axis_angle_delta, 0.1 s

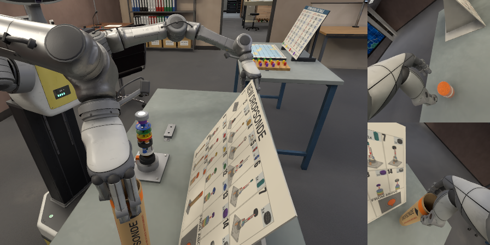R 719 -374 246, 0 0 -100, 69 -72 0, 49, tips 13 16 134, 26 82 135, 7 82 135, -11 47 60. L 778 454 134, 0 0 -100, -72 69 0, 62, tips 12 -12 133, 26 -90 135, 7 -90 136, -11 -43 71. Base. Camera 933 -574 566, -37 77 -52, 90 43 -1

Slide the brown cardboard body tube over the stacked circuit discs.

right position: -0.8 1.3 3.4; rotation: 0.98 0.09 -0.15 0.1; gripper: 3.5; thumb: 0.1 2.2 -0.4; index: -0.1 -1.2 -0.2; middle: 0.0 -1.1 -0.3; ring: 0.0 0.0 0.0
left position: 0.0 0.0 0.0; gripper: 6.3; thumb: 0.0 0.0 0.0; index: 0.0 0.0 0.0; middle: 0.0 -0.1 0.0; ring: 0.0 0.0 0.0
base: 0.0 0.0 0.0
